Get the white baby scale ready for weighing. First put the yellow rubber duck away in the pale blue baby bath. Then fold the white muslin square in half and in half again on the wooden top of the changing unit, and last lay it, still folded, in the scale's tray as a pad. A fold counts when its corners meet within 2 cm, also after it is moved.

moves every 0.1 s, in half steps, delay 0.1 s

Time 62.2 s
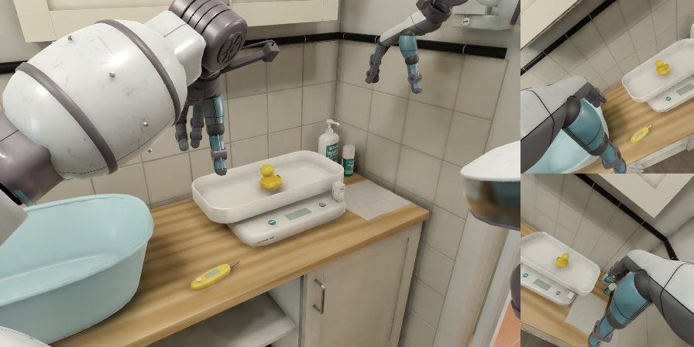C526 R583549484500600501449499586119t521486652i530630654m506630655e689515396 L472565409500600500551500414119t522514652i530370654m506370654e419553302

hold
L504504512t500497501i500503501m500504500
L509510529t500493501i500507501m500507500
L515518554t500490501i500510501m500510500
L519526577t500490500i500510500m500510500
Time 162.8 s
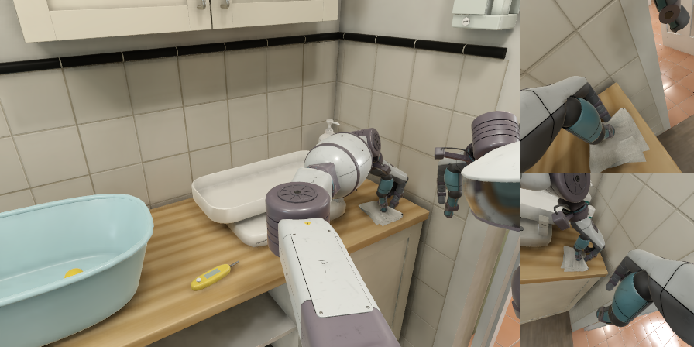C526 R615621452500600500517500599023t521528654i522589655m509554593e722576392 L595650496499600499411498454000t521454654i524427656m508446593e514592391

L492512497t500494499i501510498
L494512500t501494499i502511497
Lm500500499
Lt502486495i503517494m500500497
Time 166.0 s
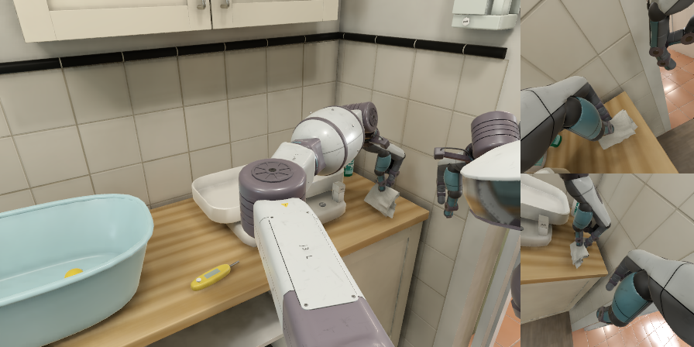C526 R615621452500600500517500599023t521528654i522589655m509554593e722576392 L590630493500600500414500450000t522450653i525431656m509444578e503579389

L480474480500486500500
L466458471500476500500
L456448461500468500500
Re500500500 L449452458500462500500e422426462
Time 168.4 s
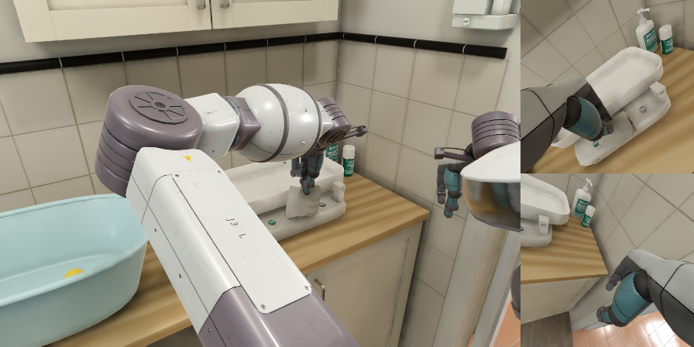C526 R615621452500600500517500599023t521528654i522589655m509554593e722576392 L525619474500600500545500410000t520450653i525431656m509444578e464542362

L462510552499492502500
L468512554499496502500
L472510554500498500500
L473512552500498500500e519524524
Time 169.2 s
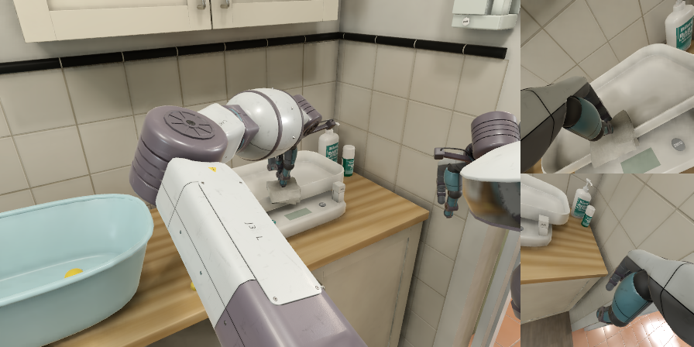C526 R615621452500600500517500599023t521528654i522589655m509554593e722576392 L511623495501600497550497414000t520450653i525431656m509444578e472552372

L477518547496500499500
L479520546496500499500
L480522544497500497500
L480522539
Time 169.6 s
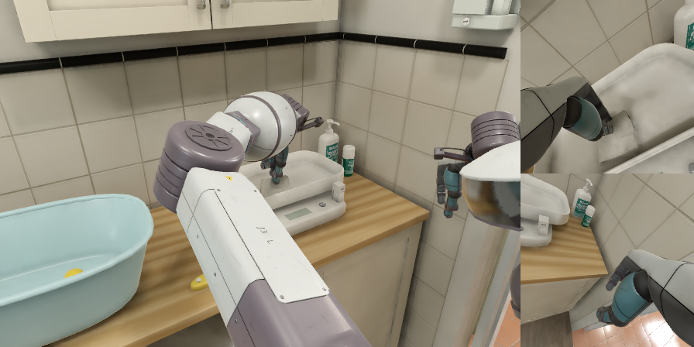C526 R615621452500600500517500599023t521528654i522589655m509554593e722575392 L507627505503600494550493414000t520450653i525431656m509444578e478560377

L480520538498500499500
L485518535498500499500e532546522
L487514531498500499500e530550523
L486516529e526552518
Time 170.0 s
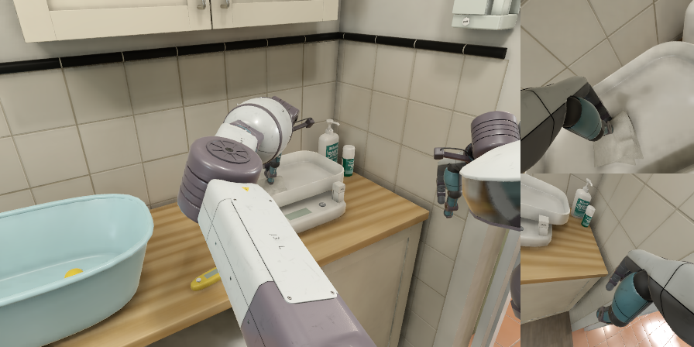C526 R615621452500600500517500599023t521528654i522589655m509554593e722575392 L503631512505600492550490414000t520450653i525431656m509444578e485569382

L486516527500500500500e530542517
L492508516e519524511
hold
hold
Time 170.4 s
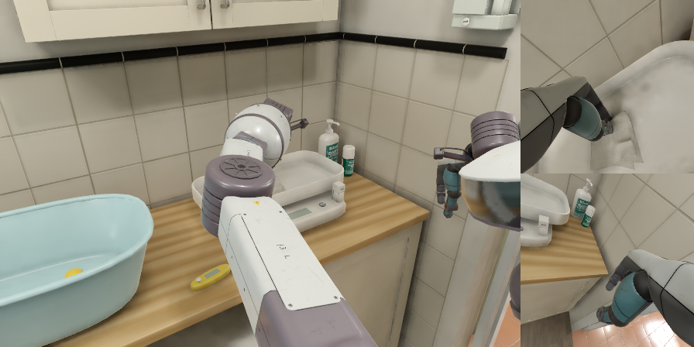C526 R615621452500600500517500599023t521528654i522589655m509554593e722575392 L501633516506599491550489414000t520450653i525431656m509444578e489575385

L500500500
hold
Li504528489
L499500502t503484493i503520492m500501503
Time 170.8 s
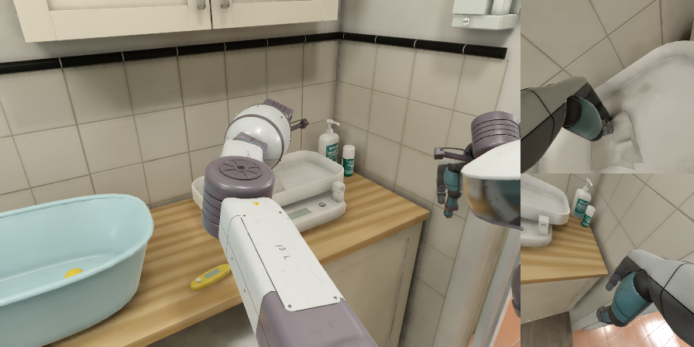C526 R615621452500600500517500599023t521528654i522589655m509554593e722575392 L501633516505599491550490414000t520450653i525431656m509444578e489575385

L497498503t502492497i501511496m500502509
Lt501503500i499499499m500501509
L499498504t501501500i499501499m500500508
L499494504t502505500i499497499m500500507
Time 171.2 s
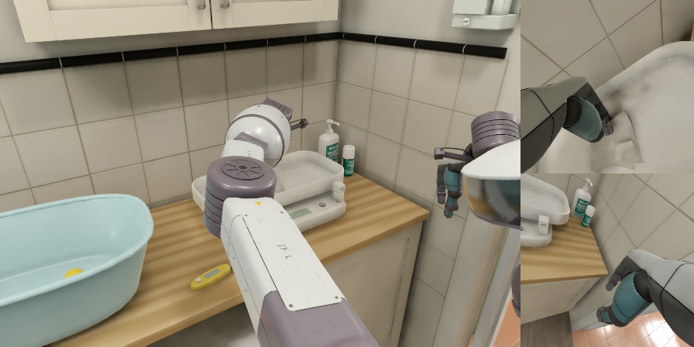C526 R615621452500600500517500599023t521528654i522589655m509554593e722575392 L501633517505599491550490414000t520452653i525431655m509446587e490575385

L499488504t501503500i499498499
L497474501t500505500i499495499
L501464498500504500500t500502500i500498500
L504464495502514501500t500504500i499495501
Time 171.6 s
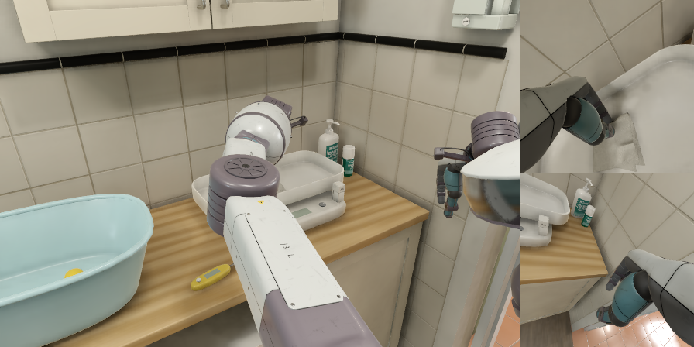C526 R615621452500600500517500599023t521528654i522589655m509554593e722575392 L500630517505599491550490414000t521456653i524428654m509446593e491573385

L510476491502524501500t500507500i499493501
L511486487502532501500
L515492486502536501500
L514496486502536501500
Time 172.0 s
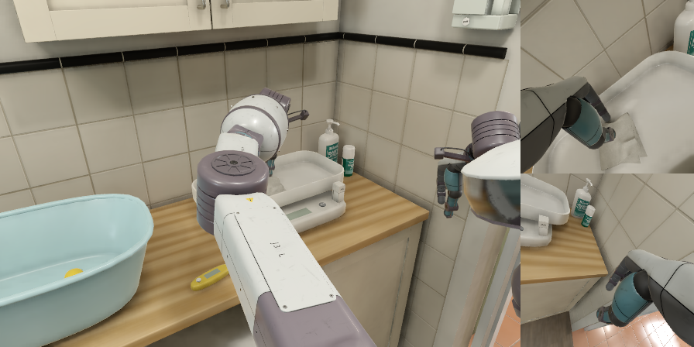C526 R615621452500600500517500599023t521528654i522589655m509554593e722576392 L502625515502600492533491406009t521463653i523421655m509446593e483572382

L515498486502538501500
L513498488502538501500
L513500488503538499500
L514500486503536499500
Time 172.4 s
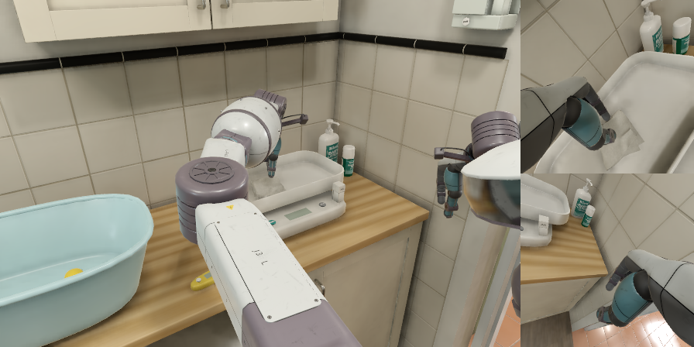C526 R615621452500600500517500599023t521528654i522589655m509554593e722575392 L505624513499600493507493400009t521463653i523421655m509446593e477575379

L514500486502536501500
L514498486502536501500
L513500488502538501500e489512496
L513500488502538501500e492510497
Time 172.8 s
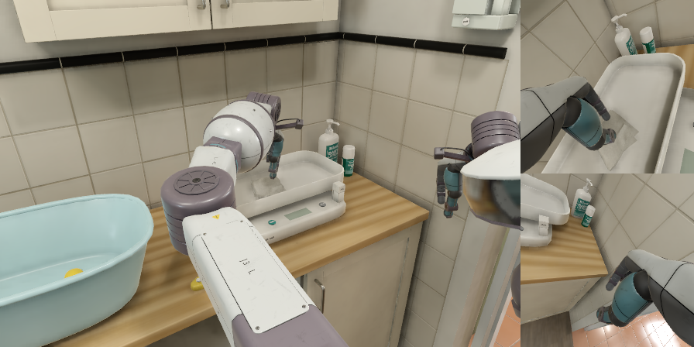C526 R615621452500600500517500599023t521528654i522589655m509554593e722576392 L508624510497600496481495402009t521463653i523421655m509446593e474578378

L514498486502538501500t500499500i500501500e492512497
L514498486503536499500e494516498
L512504485503536499500e497520501
L513500488502536501500e504516501
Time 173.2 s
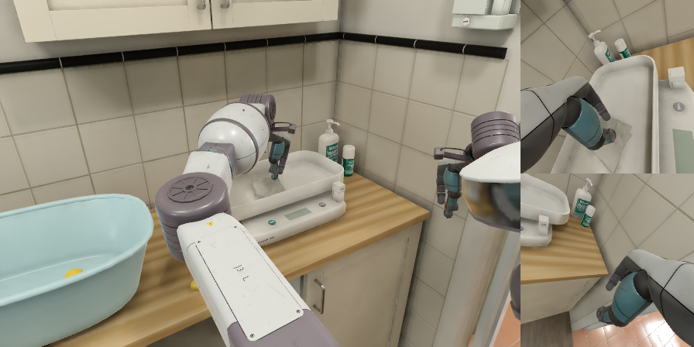C526 R615621452500600500517500599023t521528654i522589655m509554593e722575392 L511624507496600499455497411008t521463653i523421655m509446593e472581377

L512506485502536501500e503518503
L514504486502538501500e506516502
L509504486503538499500e506512502
L511506487503536499500e509514503
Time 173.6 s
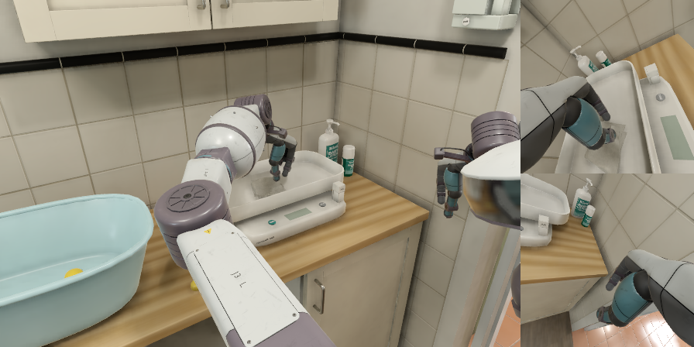C526 R615621452500600500517500599023t521528654i522589655m509554593e722576392 L513625504495600502433498426008t521462653i523421655m509446593e473584378

L508506488504532499500
L508504490502526501500
L505504493500520500500
L505502498500510500500
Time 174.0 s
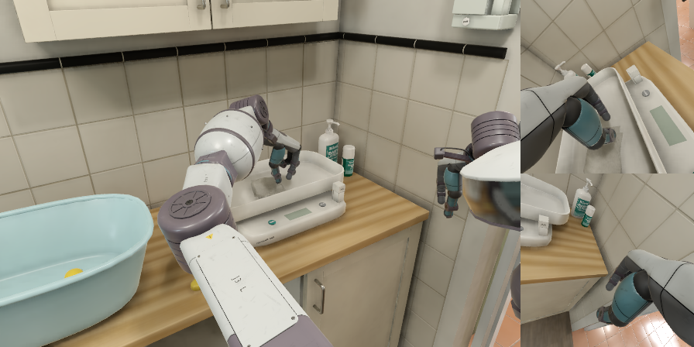C526 R615621452500600500517500599023t521528654i522589655m509554593e722576392 L515626502496600506418500442008t521462653i523421655m509446593e475586379

L503502499
L500498500500500500500
hold
L500500500
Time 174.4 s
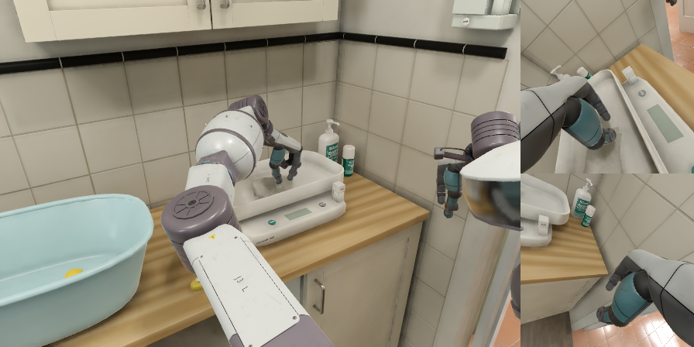C526 R615621452500600500517500599023t521528654i522589655m509554593e722576392 L515626502496600506417500445008t521462653i523421655m509446593e475586379

hold
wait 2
L497502501
hold
hold
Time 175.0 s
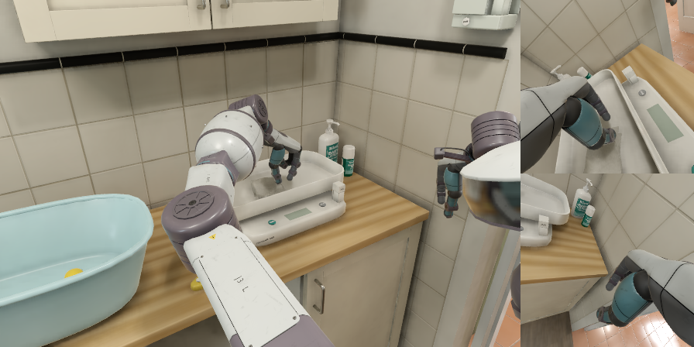C526 R615621452500600500517500599023t521528654i522589655m509554593e722576392 L515626502496600506417500445008t521462653i523421655m509446593e475587379

hold
L500500500500494500500t500499500i500503500
L500502500501484498500
L498504499501474496500t500494499i501508498m500500498
L497506501502468494500t500499500i500501499m499500500
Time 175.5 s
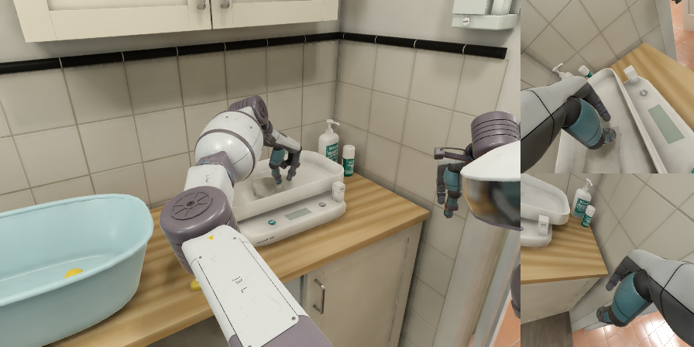C526 R615621452500600500517500599023t521528654i522589655m509554593e722576392 L515626502497600506421501439006t522461653i524424655m509446593e472587377

L497506503502464494500i500501500
L497506503502462494500t501495499i501505499m500500498e464492476
L497506501504462495500t501488496i502512496m501501496
L497506501505462493500t500500501i500497501m500500501
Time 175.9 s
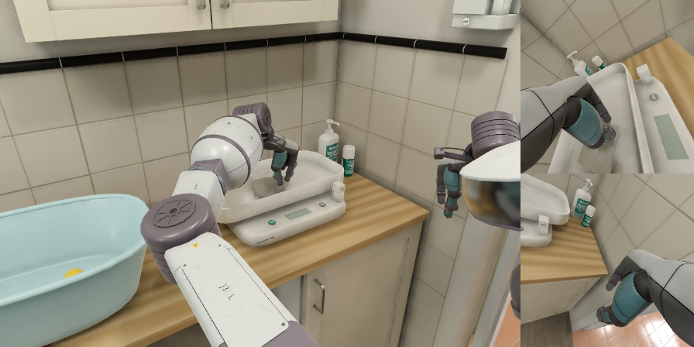C526 R615621452500600500517500599023t521528654i522589655m509554593e722576392 L514628503498600506440504420000t522457652i525430654m508446591e465586373

L497506501505462493500t499505502
L495506502502462494500
L499506502502464494500
L501506503502466494500
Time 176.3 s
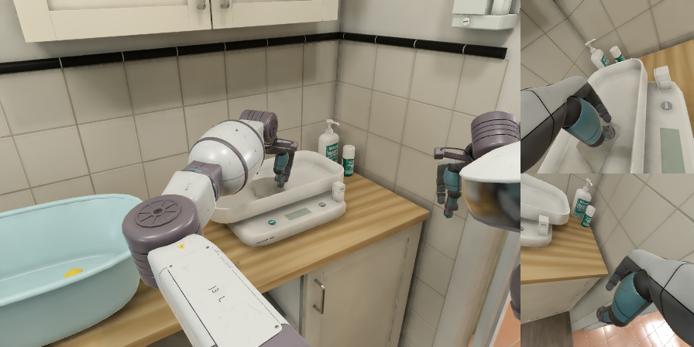C526 R615621452500600500517500599023t521528654i522589655m509554593e722576392 L514629503501600508464508407002t521459653i524425655m508446593e460585370

L497506501504472495500e491486495
L497504501503480497500
L498502499501488498500
hold
